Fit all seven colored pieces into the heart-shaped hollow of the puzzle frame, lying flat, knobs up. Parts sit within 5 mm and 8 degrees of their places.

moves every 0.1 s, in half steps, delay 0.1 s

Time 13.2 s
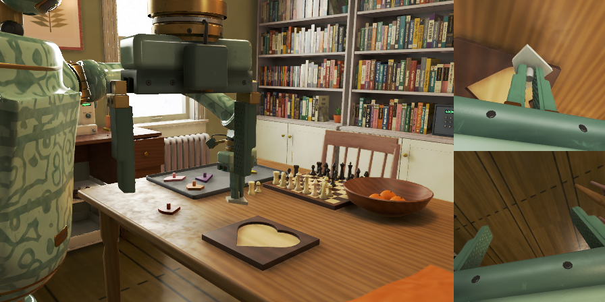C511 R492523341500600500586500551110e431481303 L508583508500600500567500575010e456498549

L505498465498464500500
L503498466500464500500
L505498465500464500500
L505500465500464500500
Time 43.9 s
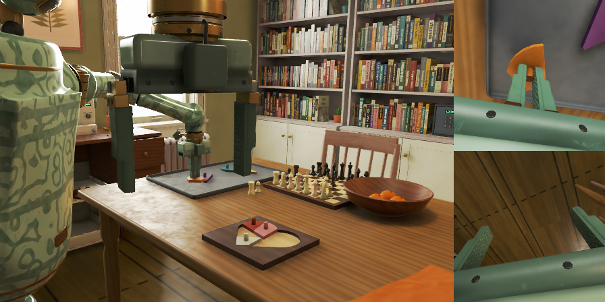C511 R492523341500600500586500551110e431481303 L472589590500600500580500561010e407509571

L535478443500538502500
L539488440500538502500
L539496438500538500500
L539498438498538498500
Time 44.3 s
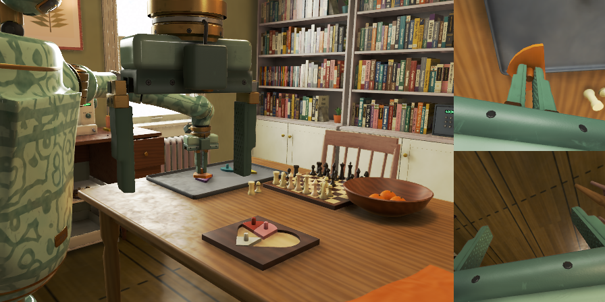C511 R492523341500600500586500551110e431481303 L480583578499600501593500537010e410509570

L537500439498538500500
L537500439500538500500
L539498438500536500500
L539498440500536500500e543500490
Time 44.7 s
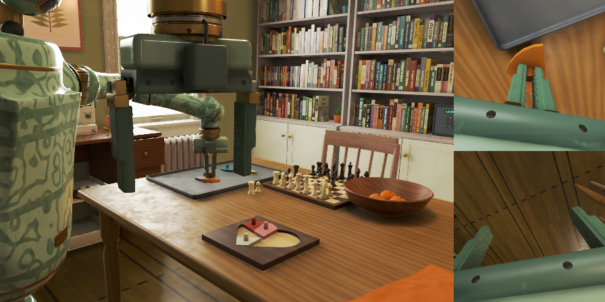C511 R492523341500600500586500551110e431481303 L488584564500600500600500508010e418510569

L537498441500538498500e547498488
L539498440500538498500
L537500439500538500500
L537500439500538500500
